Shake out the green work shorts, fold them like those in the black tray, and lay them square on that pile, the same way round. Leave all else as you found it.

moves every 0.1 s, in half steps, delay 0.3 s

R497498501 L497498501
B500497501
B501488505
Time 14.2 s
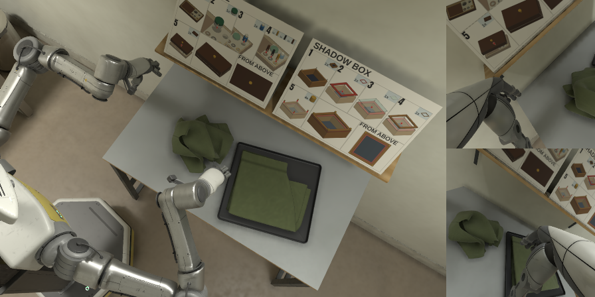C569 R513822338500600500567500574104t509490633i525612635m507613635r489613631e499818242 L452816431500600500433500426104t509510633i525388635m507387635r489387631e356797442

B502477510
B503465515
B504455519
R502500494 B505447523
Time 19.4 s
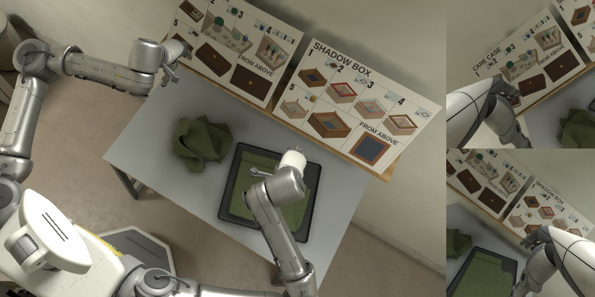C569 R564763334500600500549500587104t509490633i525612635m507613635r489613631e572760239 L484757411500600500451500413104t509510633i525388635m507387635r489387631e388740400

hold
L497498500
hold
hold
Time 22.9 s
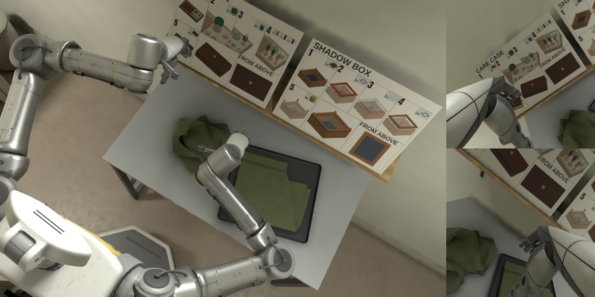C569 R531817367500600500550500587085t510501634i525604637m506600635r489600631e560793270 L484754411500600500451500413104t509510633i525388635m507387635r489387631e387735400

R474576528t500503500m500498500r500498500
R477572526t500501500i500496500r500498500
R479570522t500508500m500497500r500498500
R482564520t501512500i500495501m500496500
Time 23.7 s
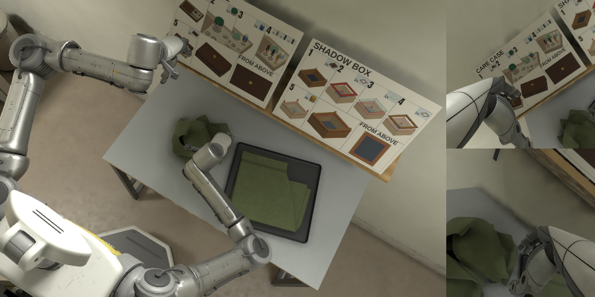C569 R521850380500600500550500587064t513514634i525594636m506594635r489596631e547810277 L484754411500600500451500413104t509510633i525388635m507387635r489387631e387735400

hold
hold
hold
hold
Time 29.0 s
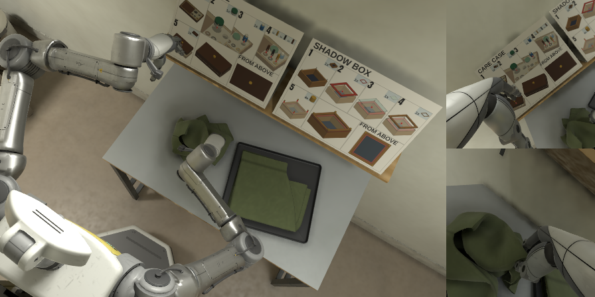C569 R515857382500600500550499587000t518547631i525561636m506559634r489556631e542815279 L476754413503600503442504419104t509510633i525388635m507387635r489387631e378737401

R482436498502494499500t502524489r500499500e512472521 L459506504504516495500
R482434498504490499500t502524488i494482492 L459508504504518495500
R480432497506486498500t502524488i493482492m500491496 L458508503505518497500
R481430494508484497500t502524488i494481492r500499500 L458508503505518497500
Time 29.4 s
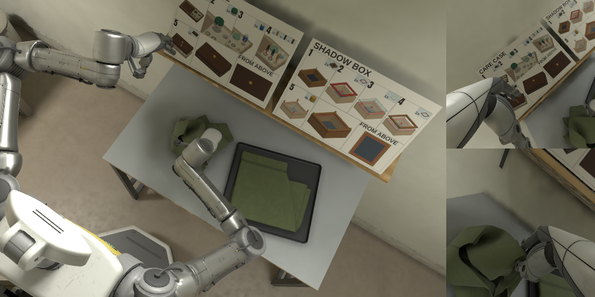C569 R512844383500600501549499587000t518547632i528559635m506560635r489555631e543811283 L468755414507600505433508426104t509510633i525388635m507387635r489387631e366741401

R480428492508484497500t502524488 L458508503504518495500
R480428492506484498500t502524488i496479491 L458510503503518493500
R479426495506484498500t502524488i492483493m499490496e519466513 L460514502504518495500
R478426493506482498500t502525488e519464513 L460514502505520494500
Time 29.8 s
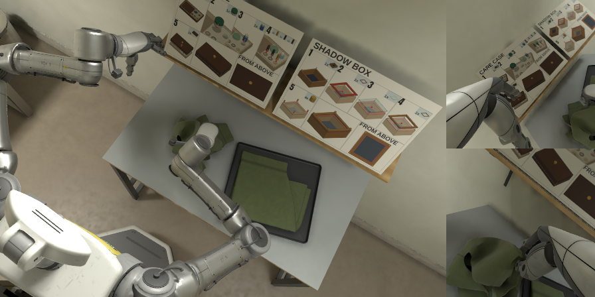C569 R508830382502600506540494592000t518548632i528559636m507559635r489554631e546806285 L459757416511599507424513436104t509510633i525388635m507387635r489387631e353744399

R481424491509482499500t502525488i492483492r500499500e517464510 L462514502505520494500
R481422491509482499500t503525488i493482492 L461514500504520495500
R483422490509482499500t503525488i495480491 L462514498504520495500
R486422490508482497500t503526487i501477490 L464516498504520495500
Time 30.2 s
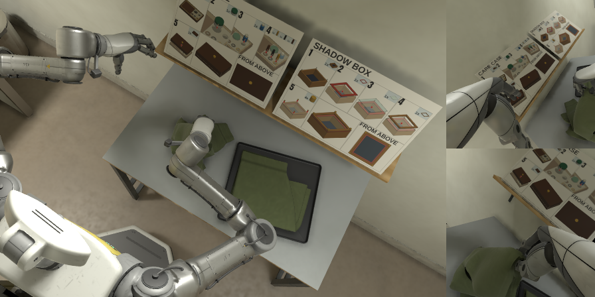C569 R503814382503599511528488595000t518548632i528557636m506559635r489553631e549800288 L451760417517598509416519448104t509510633i525388635m507387635r489387631e339748395

R487422492508484497500t503526487 L464516498503518493500
R488420494509482499500t503526487m500491495r500499500 L466516497503518490500
R493420493511480502500t503526487 L466520497502518489500
R494418492513480505500t503526487 L468522496501518487500
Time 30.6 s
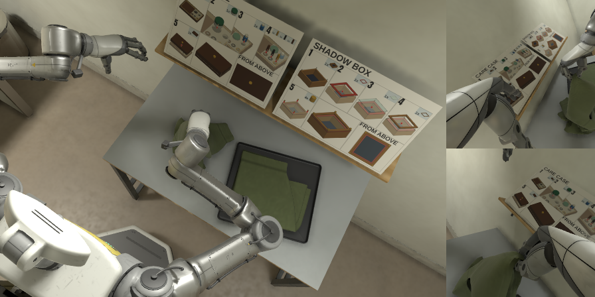C569 R500798380503598518514482597000t518547632i524560637m506558635r489552631e552792290 L443764417522597509411524462104t509510633i525388635m507387635r489387631e327749390

R494420492513478505500t503526487e509486496 L468522496499518488500e459498470
R497420492513478505500t503526487e519466489 L468524496499518488500
R498420494515478507500t503526487e522456487 L468526496501518487500
R497420492515478507500t503526487 L469528497500516486500
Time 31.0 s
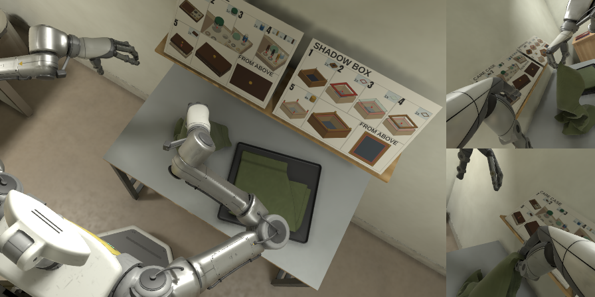C569 R498781380498596526501474596000t518547632i523560636m506558635r489552631e556784291 L436768417532594507409533475104t509510633i525388635m507387635r489387631e316750383

R495420493515478507500t503526487 L471530496498516487500
R497422495516478506500t503526487m500491496 L471532496499516488500
R498422494516478506500t503526487 L472534495499518488500
R500424493515480507500t503526487 L474534494499518488500
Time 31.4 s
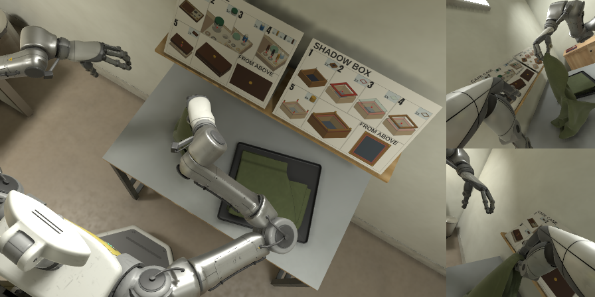C569 R496764379489593535486464592000t518547632i523560636m506558635r489551631e559777288 L429774417542591502410542486104t509510633i525388635m507387635r489387631e308750376

R500424493515480507500t503526487 L474534494499516488500
R498426494513480505500t503526487 L474536494502516489500
R498426494513480505500t503527487 L475536493502516489500
R499428496513480505500t503527487 L478536493499516488500
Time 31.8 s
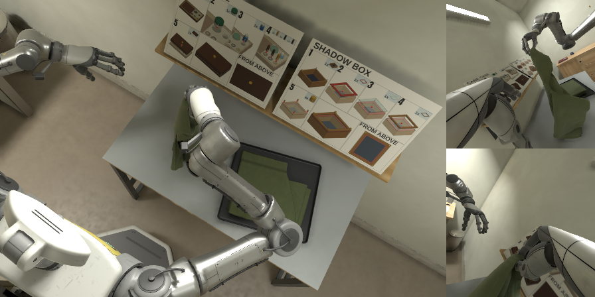C569 R495748379480588542474453585000t518547633i523560636m506558635r489551631e562771287 L424782416550586496414550497104t509510633i525388635m507387635r489387631e304758372

R501430494513480505500t503527487 L481538494499516488500
R501434494512482506500t503527486 L481538494500514490500e511552495
R501434494512482506500t503527486 L481536494499514491500e511544495
R501436494512482506500t503527486 L483534493499514491500
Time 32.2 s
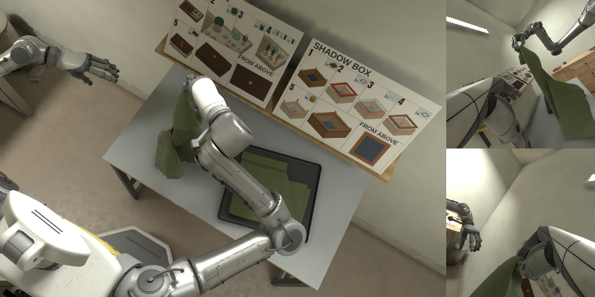C569 R494732379470583547463445575000t518547633i523560636m506558635r489551631e562765288 L419790415558581490419558507104t509510633i525388635m507387635r489387631e304771369

R501438494513484505500t503527486 L484536492500514490500
R501440494511484505500t503527486 L487536492500514490500
R501442494511484505500t503527486 L487534492500512493500
R502444496511486505500t503527486 L488532494500512493500
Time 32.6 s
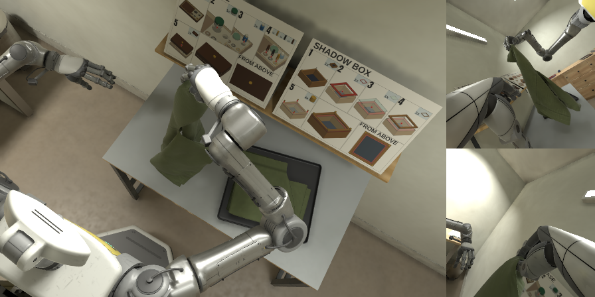C569 R494719379461578549456437564000t518547633i523560636m506558635r489551631e562760290 L415798414562576484425564515104t509510633i525388635m507387635r489387631e305782367

R502448496510486503500t503527486 L490530492500512493500
R502456496507488503500t503527486 L493524493500510493500
R501474494504494502500t503527486 L495512493
Rt503527486
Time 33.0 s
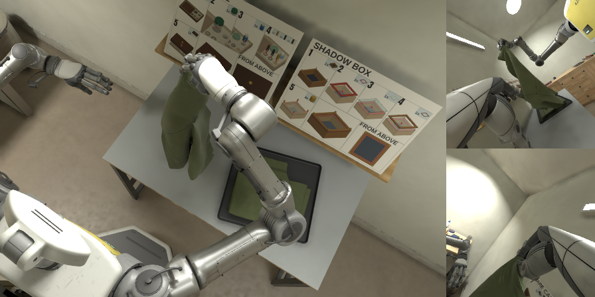C569 R494707379453572550452431554000t518547633i523560636m506558635r489551631e560757294 L412805413566572478432569522104t509510633i525388635m507387635r489387631e308791365

R503498493501500502500t503527486
Rt503527486
Rt503527486 L500498497
Rt503527486
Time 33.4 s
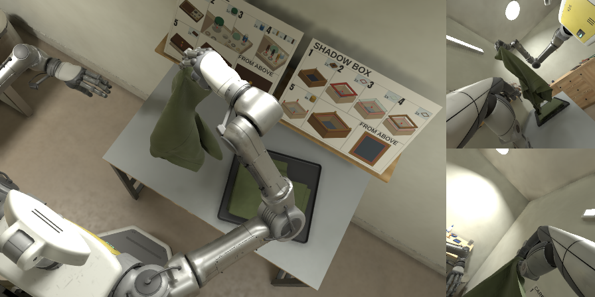C569 R494702379450571550450429550000t518547633i523560636m506558635r489551631e559754296 L411808412567570475434571524104t509510633i525388635m507387635r489387631e310794365

Rt503527486
R501498494t503527486 L499496496
Rt503527486
Rt503527486
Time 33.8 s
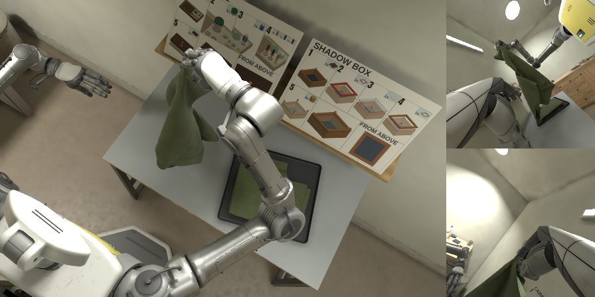C569 R494703379450570550450429550000t518547633i523560636m506558635r489551631e559755296 L411808412567570475434571524104t509510633i525388635m507387635r489387631e310794365

Rt503527486
Rt503527486
Rt503527486
Rt503527486
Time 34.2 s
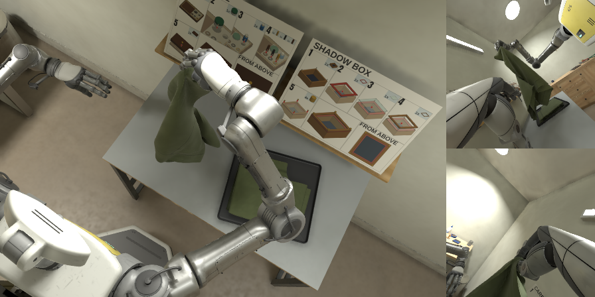C569 R494703379450570550450429550000t518547633i523560636m506558635r489551631e559755296 L411808412567570475434571524104t509510633i525388635m507387635r489387631e310794365

Rt503527486
Rt503527486
Rt503527486
Rt503527486
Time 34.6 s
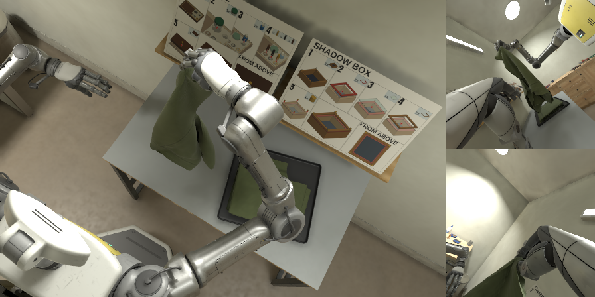C569 R494703379450571550450429550000t518547633i523560636m506558635r489551631e559755296 L411808412567570475434571524104t509510633i525388635m507387635r489387631e310794365

Rt503527486
Rt503527486
Rt503527486
Rt503527486
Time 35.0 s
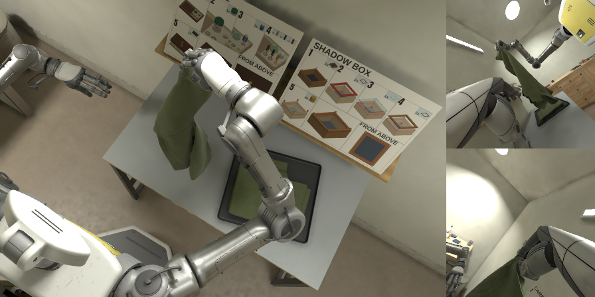C569 R494703379450571550450429550000t518547633i523560636m506558635r489551631e559755296 L411808412567570475434571524104t509510633i525388635m507387635r489387631e310794365

Rt503527486
Rt503527486
Rt503527486
Rt503527486
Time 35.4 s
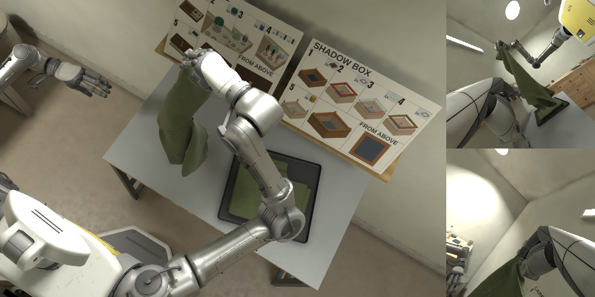C569 R494703379450571550450429550000t518547633i523560636m506558635r489551631e559755296 L411808412567570475434571524104t509510633i525388635m507387635r489387631e310794365

Rt503527486
Rt503527486
Rt503527486
Rt503527486
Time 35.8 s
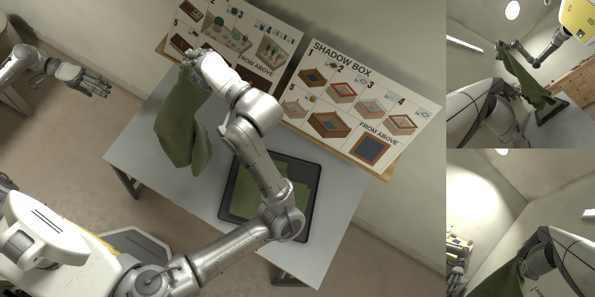C569 R494703379450571550450429550000t518547633i523560636m506558635r489551631e559755296 L411808412567570475434571524104t509510633i525388635m507387635r489387631e310794365

Rt503527486
Rt503527486
Rt503527486
Rt503527486
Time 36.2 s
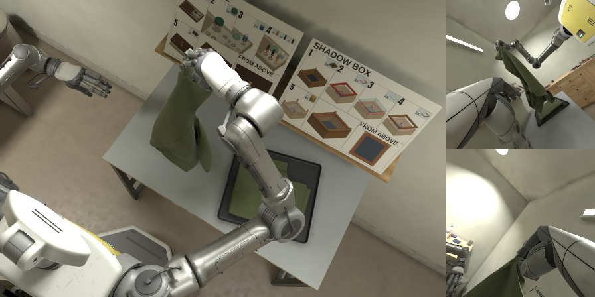C569 R494703379450571550450429550000t518547633i523560636m506558635r489551631e559755296 L411808412567570475434571524104t509510633i525388635m507387635r489387631e310794365

Rt503527486
Rt503527486
Rt503527486
Rt503527486
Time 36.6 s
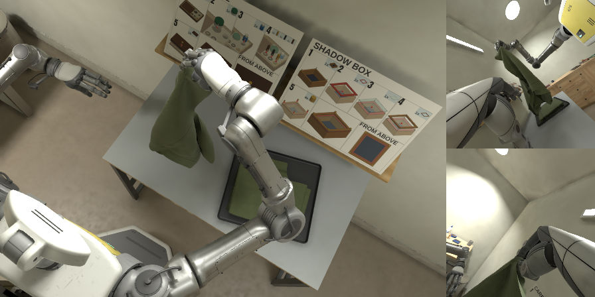C569 R494703379450571550450429550000t518547633i523560636m506558635r489551631e559755296 L411808412567570475434571524104t509510633i525388635m507387635r489387631e310794365

Rt503527486
Rt503527486
Rt503527486
Rt503527486
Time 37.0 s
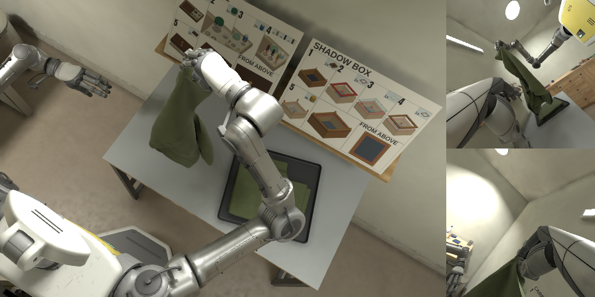C569 R494703379450571550450429550000t518547633i523560636m506558635r489551631e559755296 L411808412567570475434571524104t509510633i525388635m507387635r489387631e310794365

Rt503527486
Rt503527486
Rt503527486
Rt503527486
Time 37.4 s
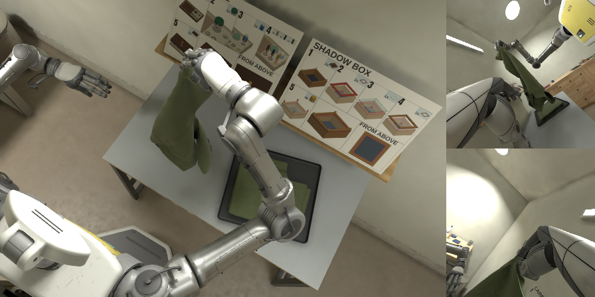C569 R494703379450571550450429550000t518547633i523560636m506558635r489551631e559755296 L411808412567570475434571524104t509510633i525388635m507387635r489387631e310794365

Rt503527486
Rt503527486
Rt503527486
Rt503527486
